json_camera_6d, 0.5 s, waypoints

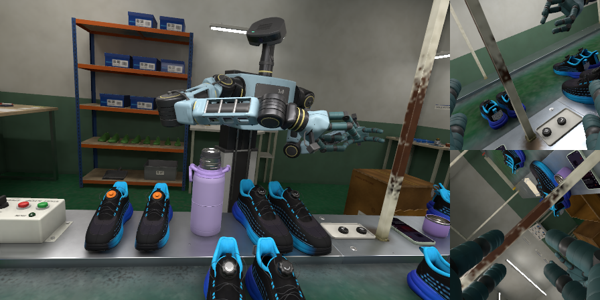R 323 -34 635, 94 28 20, -33 55 76, 36, tips 19 -26 131, 19 26 131, -19 26 131, -19 -27 131. L 539 -42 938, -34 23 -91, -91 17 38, 112, tips 19 66 131, 19 -66 131, -19 -66 131, -19 66 131. Base. Camera 399, 9 -97 -21
{"right": {"position": [0.323, -0.034, 0.635], "rotation": [-0.105, 0.783, -0.613, -0.332, 0.553, 0.764], "gripper": 0.036, "thumb": [0.019, -0.026, 0.131], "index": [0.019, 0.026, 0.131], "middle": [-0.019, 0.026, 0.131], "ring": [-0.019, -0.027, 0.131]}, "left": {"position": [0.539, -0.042, 0.938], "rotation": [-0.244, -0.957, -0.154, -0.909, 0.171, 0.381], "gripper": 0.112, "thumb": [0.019, 0.066, 0.131], "index": [0.019, -0.066, 0.131], "middle": [-0.019, -0.066, 0.131], "ring": [-0.019, 0.066, 0.131]}, "base": [0.000, 0.000, 0.000]}

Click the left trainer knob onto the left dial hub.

{"right": {"position": [0.368, 0.060, 0.704], "rotation": [0.134, 0.233, -0.963, -0.784, 0.619, 0.041], "gripper": 0.037, "thumb": [0.019, -0.027, 0.131], "index": [0.019, 0.027, 0.131], "middle": [-0.019, 0.027, 0.131], "ring": [-0.019, -0.027, 0.131]}, "left": {"position": [0.539, -0.042, 0.938], "rotation": [-0.244, -0.958, -0.153, -0.909, 0.171, 0.381], "gripper": 0.112, "thumb": [0.019, 0.066, 0.131], "index": [0.019, -0.066, 0.131], "middle": [-0.019, -0.066, 0.131], "ring": [-0.019, 0.066, 0.131]}, "base": [0.000, 0.000, 0.000]}
